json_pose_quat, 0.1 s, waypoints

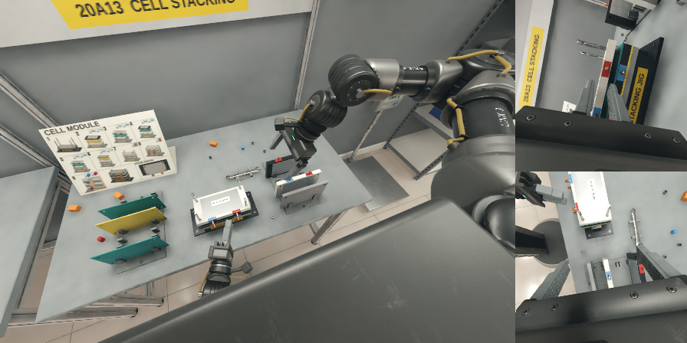R 446 -227 1139, 13 42 -90, 99 -2 13, 110. L 370 -15 961, 90 -44 -3, -3 0 -100, 23. Base. Camera 119 -26 1601, 55 -21 -81, -35 -94 0
{"right": {"position": [0.446, -0.227, 1.139], "rotation": [0.103, -0.686, -0.692, -0.198], "gripper": 0.110}, "left": {"position": [0.370, -0.015, 0.961], "rotation": [0.365, -0.386, 0.605, -0.594], "gripper": 0.023}, "base": [0.000, 0.000, 0.000]}

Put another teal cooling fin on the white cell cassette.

{"right": {"position": [0.446, -0.226, 1.139]}, "left": {"position": [0.369, 0.011, 0.983], "rotation": [0.364, -0.386, 0.605, -0.594]}}
